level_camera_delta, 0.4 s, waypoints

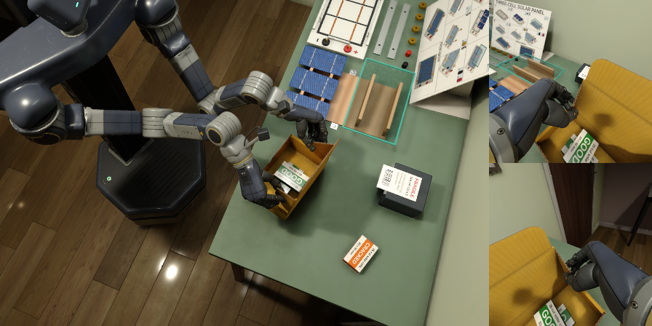R 89 1015 320, 70 71 -6, -8 0 -100, 4, tips 16 37 123, 22 60 128, 4 52 124, -12 48 122, -28 49 109. L 191 1016 463, 27 72 -64, -92 0 -38, 9, tips 17 -38 123, 20 -68 128, 4 -56 125, -12 -51 122, -28 -53 109. Base. Camera 1967, 0 93 38, 100 1 0

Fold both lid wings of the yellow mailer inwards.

R500512521490499486496t502513495i498480493m500497498r500500500l500500500 L491512508490506487491t500487495i500519495m501505498r500500500l500500500 B500500500
